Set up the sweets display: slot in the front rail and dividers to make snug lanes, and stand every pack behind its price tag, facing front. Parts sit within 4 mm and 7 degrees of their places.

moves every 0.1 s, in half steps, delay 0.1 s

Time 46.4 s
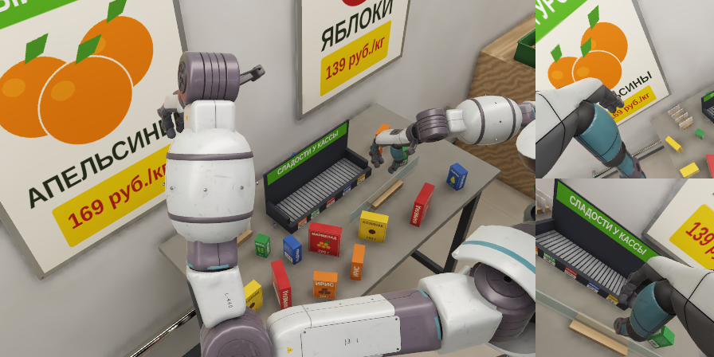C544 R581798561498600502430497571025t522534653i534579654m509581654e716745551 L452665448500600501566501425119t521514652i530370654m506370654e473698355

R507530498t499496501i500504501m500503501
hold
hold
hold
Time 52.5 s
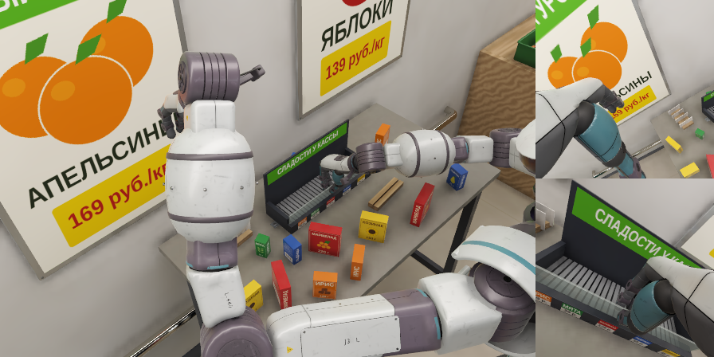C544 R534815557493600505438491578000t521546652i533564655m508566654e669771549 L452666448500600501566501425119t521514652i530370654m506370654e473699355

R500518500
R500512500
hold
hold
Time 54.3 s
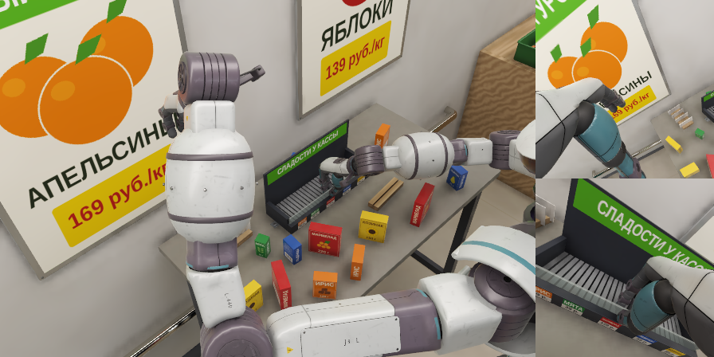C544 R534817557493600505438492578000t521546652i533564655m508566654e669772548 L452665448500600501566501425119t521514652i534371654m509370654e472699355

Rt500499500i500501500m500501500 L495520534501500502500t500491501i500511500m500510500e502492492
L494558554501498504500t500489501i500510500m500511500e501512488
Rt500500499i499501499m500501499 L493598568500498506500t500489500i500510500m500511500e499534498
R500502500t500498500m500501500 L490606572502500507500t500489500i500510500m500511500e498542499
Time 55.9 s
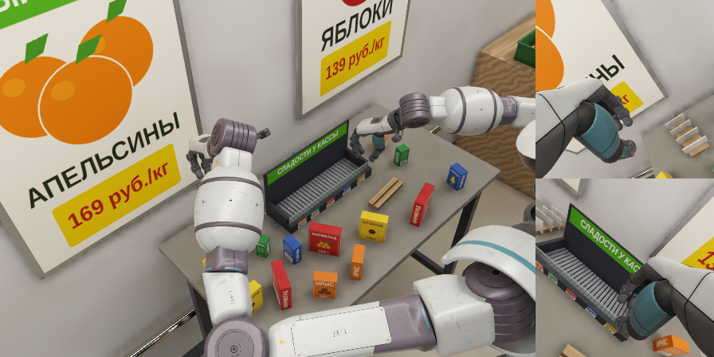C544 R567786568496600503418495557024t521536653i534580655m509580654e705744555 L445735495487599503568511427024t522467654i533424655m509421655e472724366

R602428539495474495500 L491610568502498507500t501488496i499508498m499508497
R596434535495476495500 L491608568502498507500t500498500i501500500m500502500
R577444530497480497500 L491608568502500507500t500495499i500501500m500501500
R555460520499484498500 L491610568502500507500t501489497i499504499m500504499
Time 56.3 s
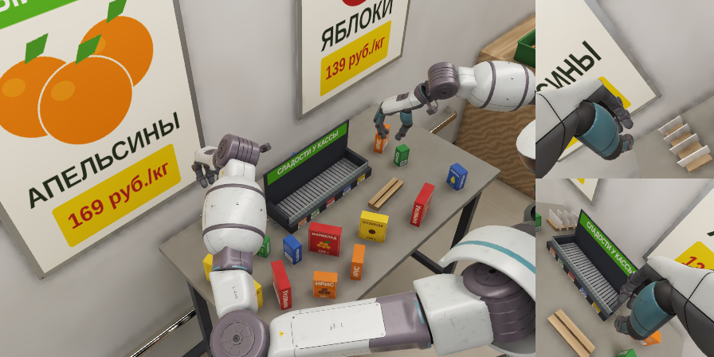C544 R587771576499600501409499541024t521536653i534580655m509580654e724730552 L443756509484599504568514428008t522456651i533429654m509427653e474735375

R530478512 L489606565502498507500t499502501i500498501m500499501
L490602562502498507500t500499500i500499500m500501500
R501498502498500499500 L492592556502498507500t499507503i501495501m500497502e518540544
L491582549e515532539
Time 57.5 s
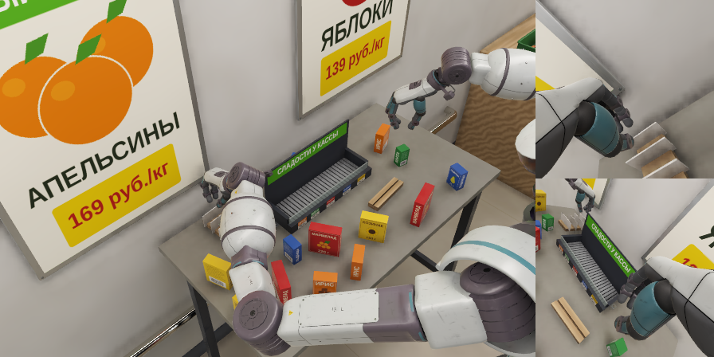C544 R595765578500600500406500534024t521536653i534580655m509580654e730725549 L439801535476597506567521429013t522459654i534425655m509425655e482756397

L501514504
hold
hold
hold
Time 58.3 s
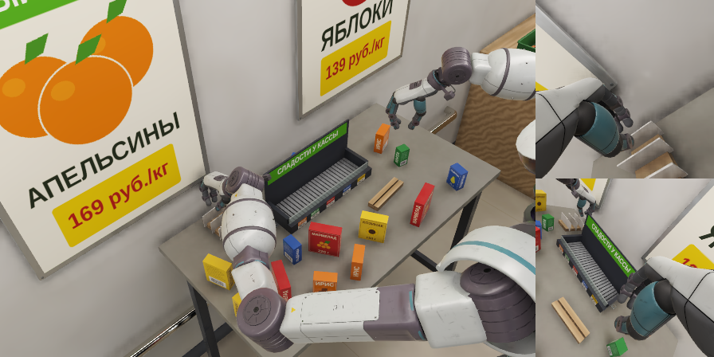C544 R595765578500600500406500534024t521536653i534580655m509580654e730725549 L437808538475597505568521430013t522459654i534425655m509425655e484758400

L493526511497500495500
L497528503494500492500
L498522501492498492500
L499520502491498494500
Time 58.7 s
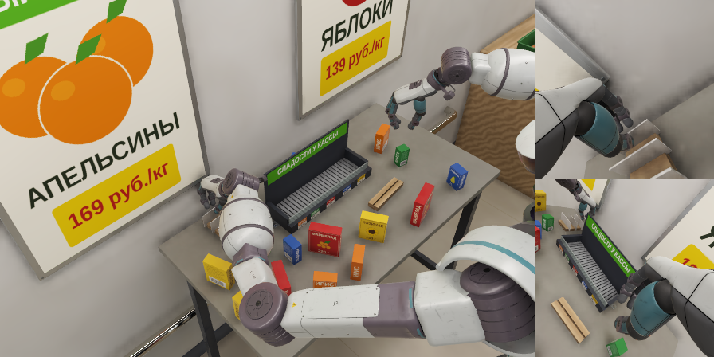C544 R595765578500600500406500534024t521536653i534580655m509580654e730725549 L435814539479598502569516429013t522459654i534425655m509425655e486758405

L499512502495500495500
L498506501497500497500
L498502499
hold
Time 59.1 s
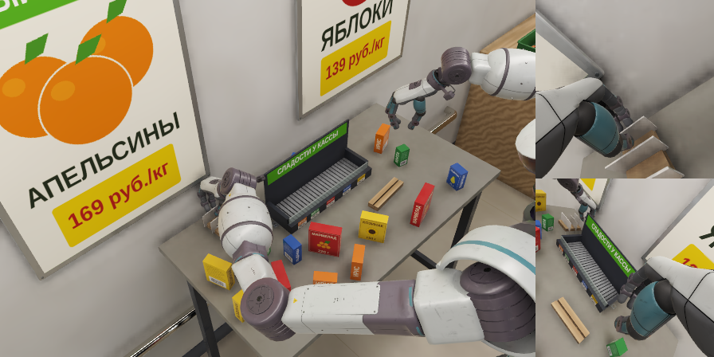C544 R595765578500600500406500534024t521536653i534580655m509580654e730725549 L435815539482598499569512429013t522459654i534425655m509425655e486758407

hold
hold
Lt500497500i500501500m500502500
Lt500494500i500505500m500505500
Lt500494500m500505500
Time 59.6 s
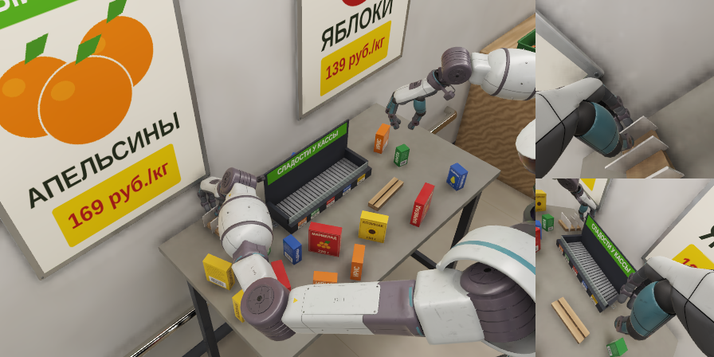C544 R595765578500600500406500534024t521536653i534580655m509580654e730725549 L435816539482598499569512429012t522458654i534425655m509425655e486758407

Lt500494500i500505500m500506500
Lt500494500i500505500m500506500
Lt500499500i500505500m500502500
L500500500t500493498i499502499m500503498
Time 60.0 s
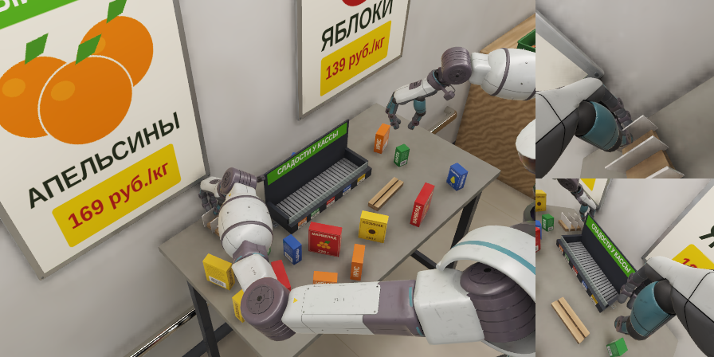C544 R595765578500600500406500534024t521536653i534580655m509580654e730725549 L435816539482598499569512429001t522452654i534431655m509431655e486758407

Lt501482493i498506497m499507496
Lt503472488i497510495m499512493
R500500500 Lt503471488i497513495m499513493
Lm499514493
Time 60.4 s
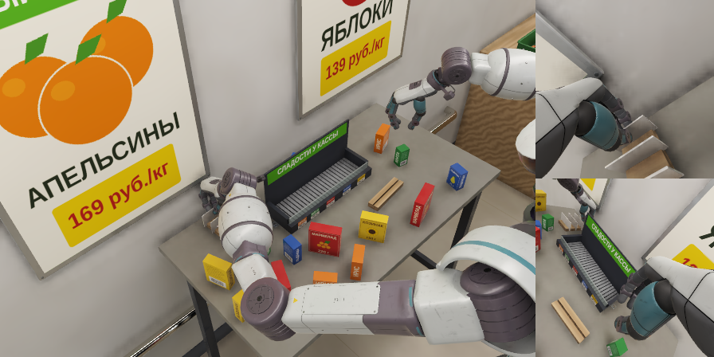C544 R595765578500600500406500534024t521536653i534580655m509580654e730725549 L435816539482598499569512429000t521450653i533432654m509432654e486758407

Li498513495
hold
hold
L502496501
L502492501
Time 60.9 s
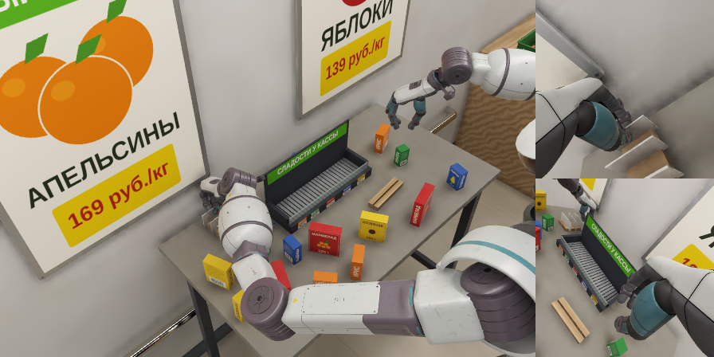C544 R595765578500600500406500534024t521536653i534580655m509580654e730725549 L435815539482598499569512429000t522450653i534433655m510432654e486758407

L502484501502500501500
L502480499503500503500
L508472492505500505500
L512468485507502506500e488492468
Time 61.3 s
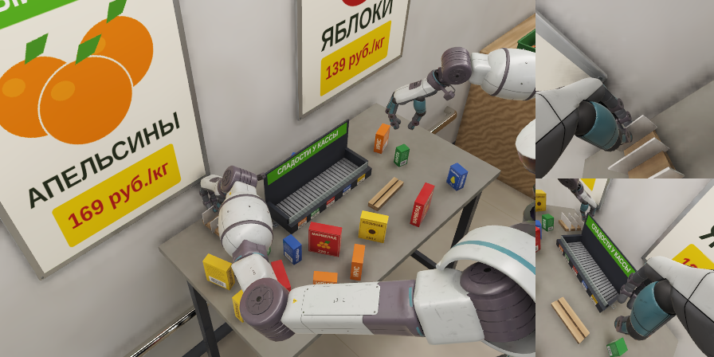C544 R595765578500600500406500534024t521536653i534580655m509580654e730725549 L436812539480598500569514429000t522450653i534433655m510432654e485758405

L509464488505502505500
L503456495
L502432501
L502400501
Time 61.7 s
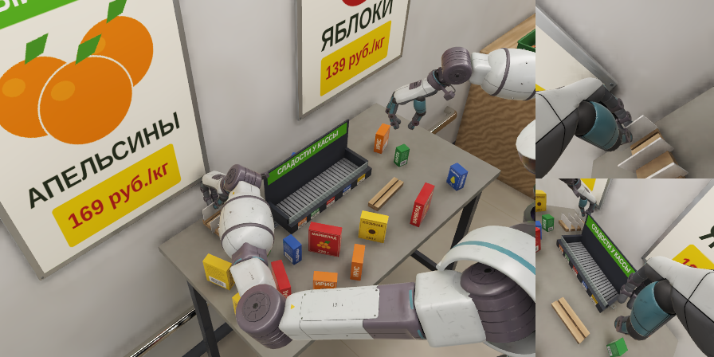C544 R595765578500600500406500534024t521536653i534580655m509580654e730725549 L437804537477597503568518429000t522450653i534433655m510432654e483754401

L502376501e479448501
L501366498e478440505
L503362497498502499500e480438505
L516370500498510499500e483446504
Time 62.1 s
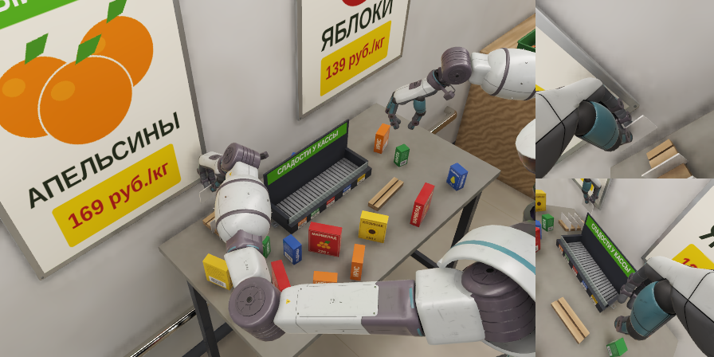C544 R595765578500600500406500534024t521536653i534580655m509580654e730725549 L437783537477597504568519429000t522450653i534433655m510432654e480747401

L550410505498534499500t504472488m497514493e485462486
L588456511496560499500e487482470
L607486511496574499500e490494466
L612496513496580499500e494496476
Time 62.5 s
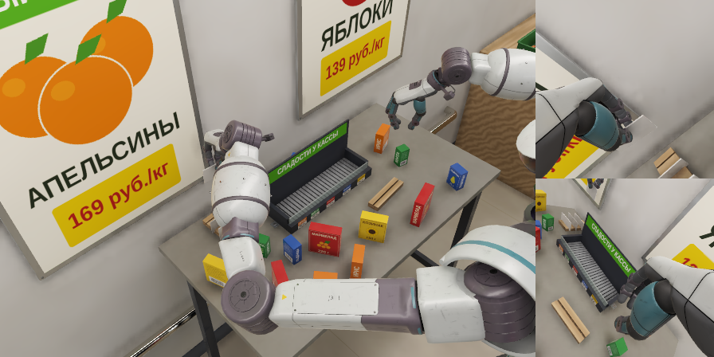C544 R595766578500600500406500534024t521536653i534580655m509580654e730725549 L447764538478597507551517416000t522450653i534433655m509433654e477739399

L612500513496580499500
L612500515497580497500
L614504515497580497500
L612504515497580497500
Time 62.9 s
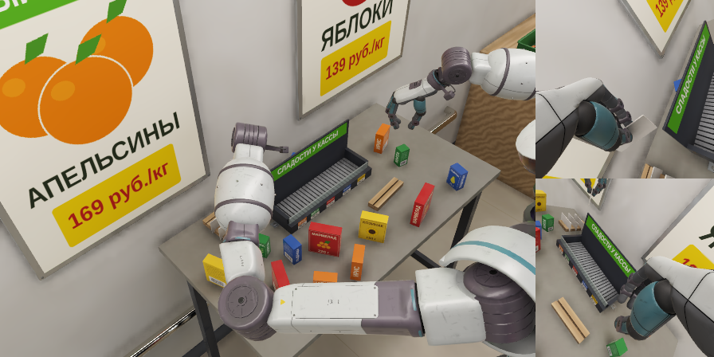C544 R595765578500600500406500534024t521536653i534580655m509580654e730725549 L470763541482597515500515401000t522450653i534433655m508433654e476738396

L611502517497580497500
L609504516495578497500
L605522517495574497500
L593546514496566499500
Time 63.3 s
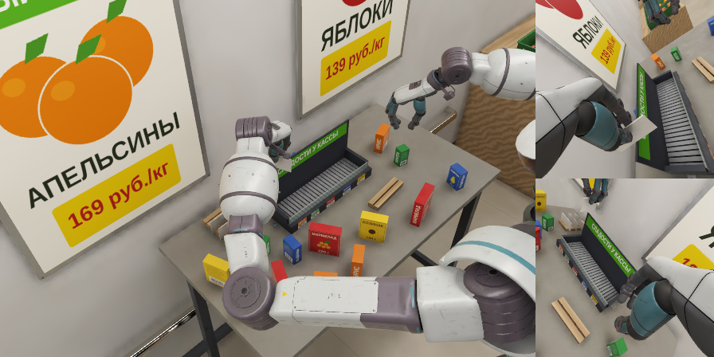C544 R595765578500600500406500534024t521536653i534580655m509580654e730725549 L492763544492598519448512415000t522450653i534433655m508433654e478739404

L559588511497542497500e523540537
L523620506499518498500e520550509
L502632501e520554495
L498620499e520552493
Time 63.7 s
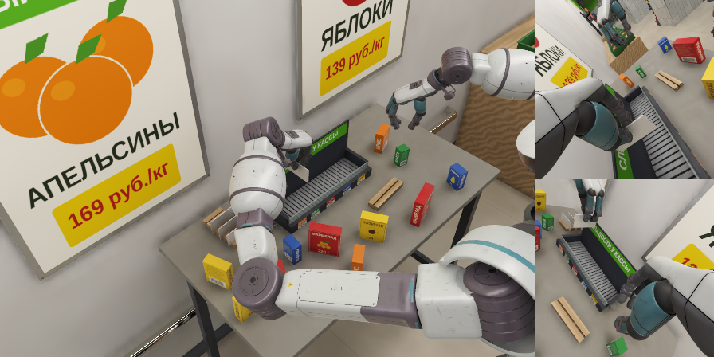C544 R595766579500600500406500534024t521536653i534580655m509580654e730725549 L505782547498598519424511435000t522450653i534433655m508433654e484750411

L500586500
L500560500
L501526502
hold
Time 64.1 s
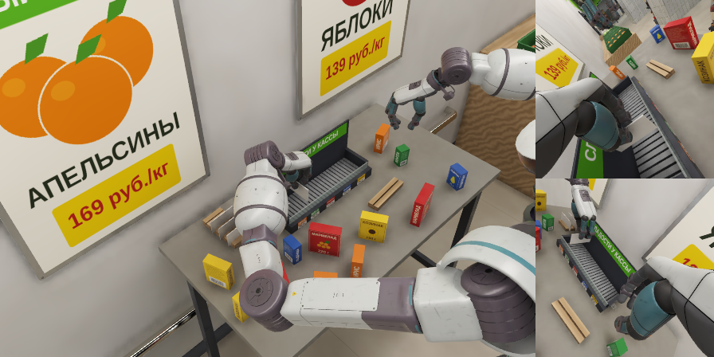C544 R594766578500600500406500534024t521536653i534580655m509580654e730725549 L505797547499598519424511435000t522450653i534433655m508433654e486755411

hold
hold
hold
L492510506501502496500
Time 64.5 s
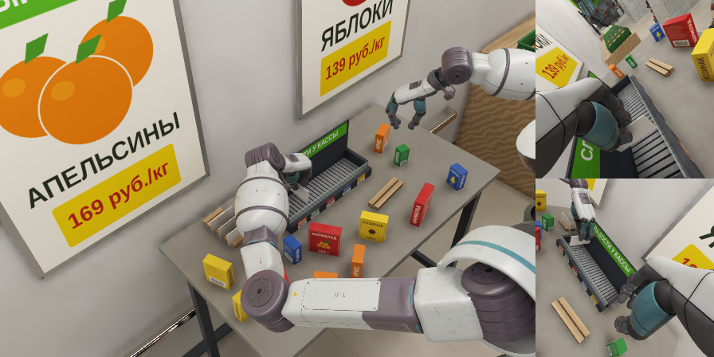C544 R595765578500600500406500534024t521536653i534580655m509580654e730725549 L505798547498598519425511435000t522450653i534433655m508433654e486756411

L487524511502502492500
L488544507504502491500
L494554500508502492500
L499560496512500495500
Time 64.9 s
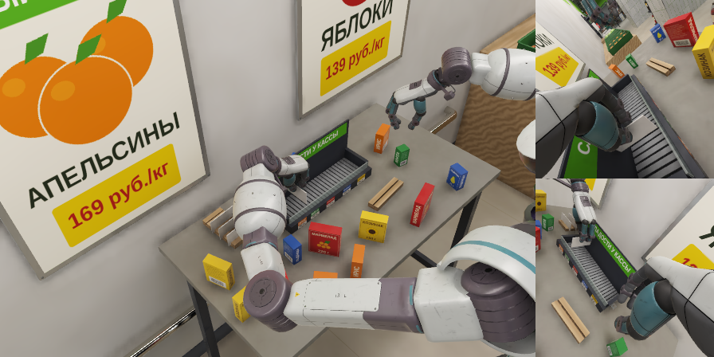C544 R595766578500600500406500534024t521536653i534580655m509580654e730725549 L504804548503598521424516437000t522450653i534433655m508433654e489761411

L502554494511500499500
L500536494
L495516495
L493504496
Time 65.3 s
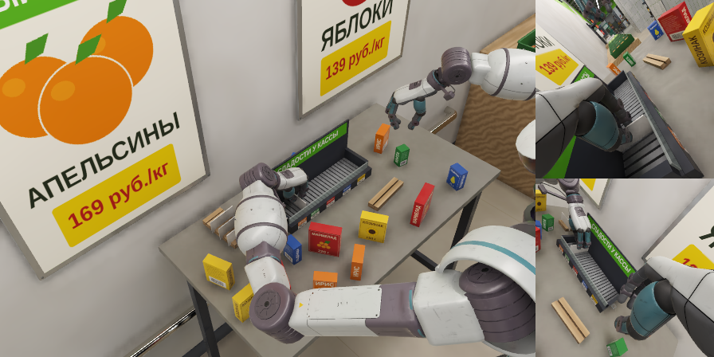C544 R595765578500600500406500534024t521536653i534580655m509580654e730725549 L504813547505596526424521438000t522450653i534433655m508433654e491766409

L495506497498500501500
L499504502493500502500e495488511
L504504509491500504500e496482522
L506512510488500505500
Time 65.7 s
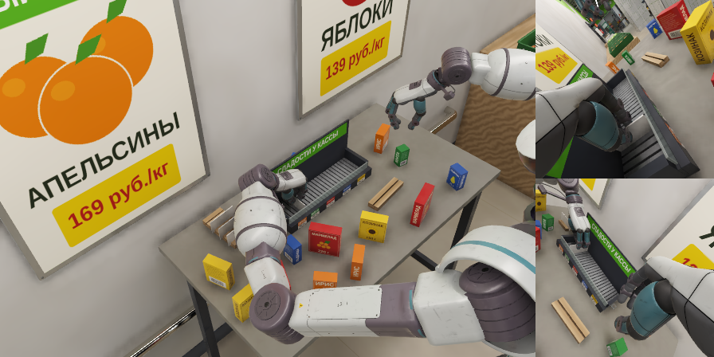C544 R595765578500600500406500534024t521536653i534580655m509580654e730725549 L503814547504597525424519438000t522450653i534432655m508433654e490765409

L506516508490500506500
L503512503495500505500
Li497514494m499513494
hold
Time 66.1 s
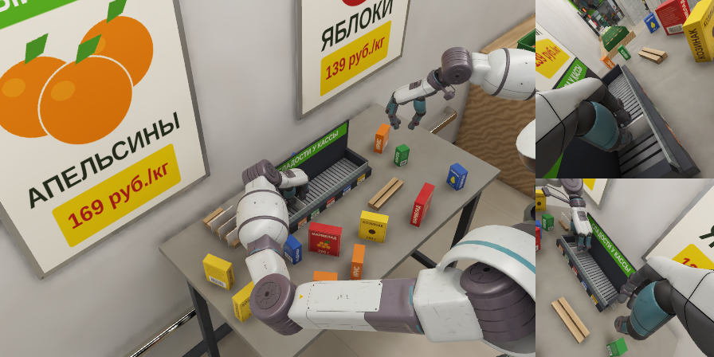C544 R595766578500600500406500534024t521536653i534580655m509580654e730725549 L503816548501598518424512436000t522450653i534432655m508433654e491763413

hold
hold
Lt502486495i498507497m500507497
L500500500t499500500i499500500m500501500
Lt500501500i500499500m500499500
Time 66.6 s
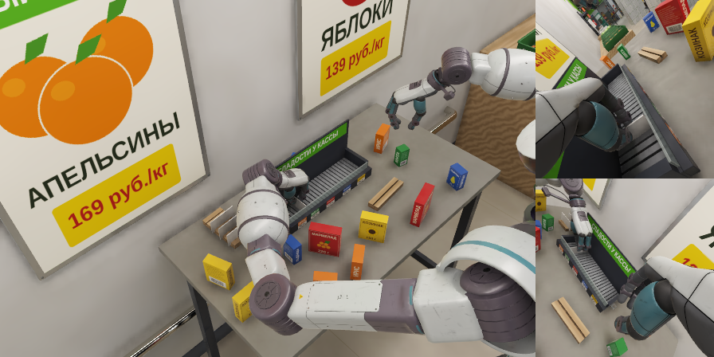C544 R595766578500600500406500534024t521536653i534580655m509580654e730725549 L503816548500598519424512436000t522451653i534432654m509433655e491763413

hold
Lt500500499i500499500m500499500
L500498500i500499500m500499500
L500484500t500505500i500495500m500495500
L499464498500498500500t500509500i500491500m500491500
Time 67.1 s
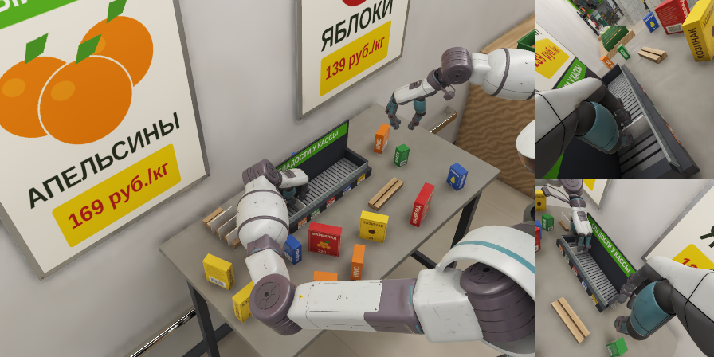C544 R595766578500600500406500534024t521536653i534580655m509580654e730725549 L503816548501598519424512437002t521453653i534430655m509430655e490763413

L492440481500484500500t500512500i500489500m500489500
L486430457498466501500t500508500i500493500m500493500
L475448427498446501500
L467472411500430500500e476504370
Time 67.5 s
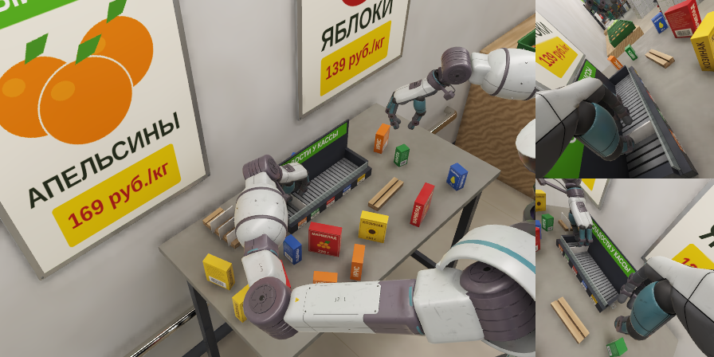C544 R595766579500600500406500534024t521536653i534580655m509580654e730725549 L502806545498598518431511428023t521464653i534420655m509420655e486759406

L455492410500422500500e490518373
L445492424500420500500e498514398
L424488449498418501500
L404492473498418501500
